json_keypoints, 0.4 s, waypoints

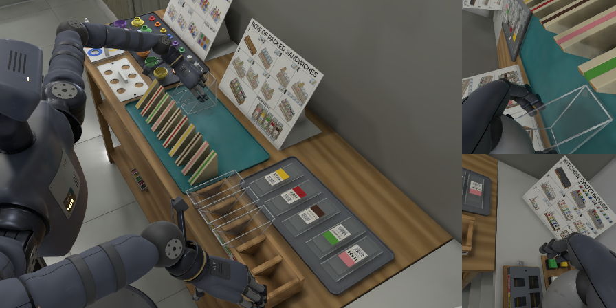R 493 -274 303, 0 0 -100, 100 0 0, 96, tips 15 -12 123, 21 106 124, 4 106 125, -13 107 122, -28 104 102. L 391 651 76, 43 25 -87, -51 86 0, 53, tips 15 -13 124, 24 -81 125, 7 -81 125, -10 -40 58, -22 -40 53. Base. Camera 492 -704 1111, 1 71 -71, 100 -1 0
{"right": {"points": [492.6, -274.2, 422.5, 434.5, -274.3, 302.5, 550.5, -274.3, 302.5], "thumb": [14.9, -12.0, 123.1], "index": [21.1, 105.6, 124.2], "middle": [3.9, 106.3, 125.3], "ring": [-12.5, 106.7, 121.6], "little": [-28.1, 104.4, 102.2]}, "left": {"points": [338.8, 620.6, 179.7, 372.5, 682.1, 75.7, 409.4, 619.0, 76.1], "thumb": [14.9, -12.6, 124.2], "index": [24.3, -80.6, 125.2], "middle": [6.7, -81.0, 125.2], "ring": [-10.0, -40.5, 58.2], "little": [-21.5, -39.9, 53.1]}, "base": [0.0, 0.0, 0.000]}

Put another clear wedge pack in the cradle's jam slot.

{"right": {"points": [493.0, -273.9, 422.4, 435.0, -273.9, 302.4, 551.0, -273.8, 302.4]}, "left": {"points": [340.6, 613.1, 272.0, 376.8, 670.0, 168.3, 406.9, 618.7, 167.7], "thumb": [15.9, -27.7, 122.4], "index": [23.6, -72.2, 124.5], "middle": [6.5, -73.4, 123.1], "ring": [-10.1, -40.8, 56.7], "little": [-21.4, -40.6, 52.2]}}
